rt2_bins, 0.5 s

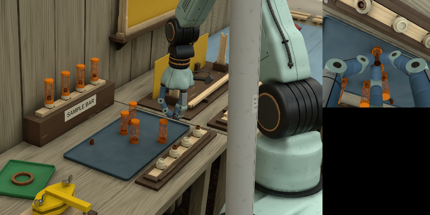R 417 -102 101, 1 0 -100, -27 96 -1, 8, tips 0 -11 146, 12 6 147, -10 5 147. Base. Camera -594 898 776, 66 -62 -42, -66 -75 7

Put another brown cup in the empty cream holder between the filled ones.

0 89 134 114 128 127 142 255 128 128 128 128 128 128 128 128 128 128 128 128
